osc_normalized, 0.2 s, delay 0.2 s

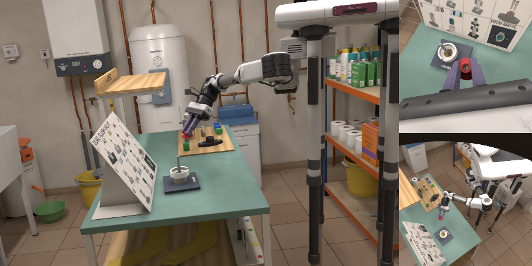R 585 274 174, 39 59 -71, 84 -54 1, 21. Base. Camera -5 1573 572, 37 -89 -28, -93 -35 -10

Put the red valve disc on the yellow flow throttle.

[-0.073, 0.167, -0.023, 0.006, -0.010, -0.070, 0.70, 0.000, 0.000, 0.000]
